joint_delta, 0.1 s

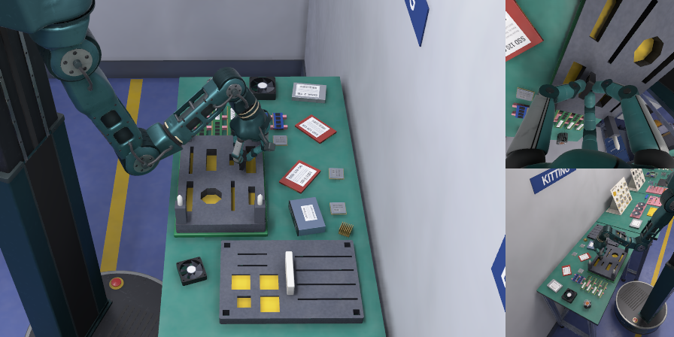R joints -48 12 111 -11 -94 -157, 335 278 94, -17 -2 -99, -91 -38 16, 10, tips 0 -16 153, 11 6 150, -10 6 151. Torso joints 731. Base. Camera 808 -923 1351, -24 66 -71, 93 36 1

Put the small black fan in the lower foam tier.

R496534454543452520490t500511495i496496497m506495497 B500500500
